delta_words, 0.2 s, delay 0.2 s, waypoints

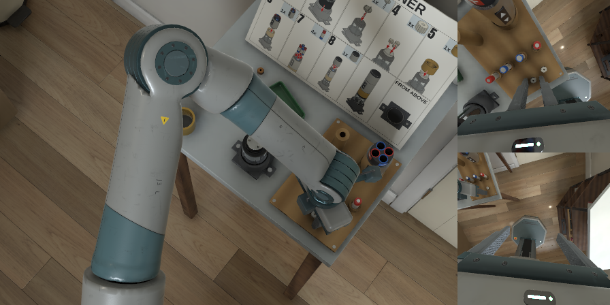R 243 922 -27, 0 100 0, 50 0 -87, 128. L 164 1238 303, 0 100 0, 42 0 -91, 30. Camera 1253, 0 94 33, 100 1 0

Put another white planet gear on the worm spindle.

R right 0 tipaway 0 L down 1 close 30
